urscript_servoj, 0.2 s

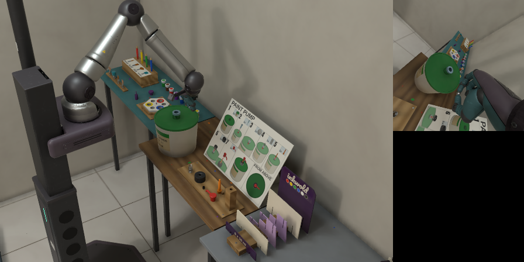R joints -20 58 -47 103 -87 -74 17, 534 -8 281, 26 -3 -96, 13 99 1, 2, tips 17 34 106, 18 57 108, 6 45 64, -10 43 57, -22 41 52. Torso joints 869. Base. Camera -455 -1517 1439, 46 68 -58, 83 -56 0
servoj([-0.3428, 1.0062, -0.8260, 1.7979, -1.5207, -1.2904, 0.2908])
rq_move(251)
set_thumb([0.017, 0.034, 0.106])
set_index([0.018, 0.057, 0.108])
set_middle([0.006, 0.045, 0.064])
set_ring([-0.010, 0.043, 0.057])
set_little([-0.022, 0.041, 0.052])
set_torso([0.869])
set_base([0.000, 0.000, 0.0000])

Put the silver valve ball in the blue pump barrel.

servoj([-0.5106, 0.8569, -0.8818, 1.8856, -1.5106, -1.2184, 0.3338])
rq_move(255)
set_thumb([0.018, 0.037, 0.105])
set_index([0.019, 0.054, 0.106])
set_ring([-0.010, 0.042, 0.057])
set_little([-0.021, 0.041, 0.052])
set_base([0.000, 0.000, 0.0001])
